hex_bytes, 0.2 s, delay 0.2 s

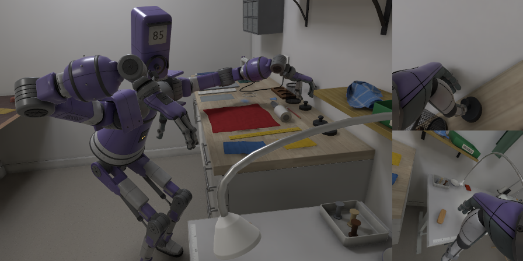R -81 324 689, 0 100 0, 87 0 -50, 96, tips 15 -12 123, 21 106 124, 4 106 125, -13 107 122. L 516 431 1303, 20 98 1, -98 21 -7, 36, tips 15 -21 125, 21 -72 125, 4 -72 125, -12 -73 122. Base. Camera 1368, -3 40 91, 100 8 0

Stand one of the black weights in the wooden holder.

8008008008008008000008008008008008008008008008008008008007FD82E888800800800B7080D7847F18008347F48008157F4801821801800800800
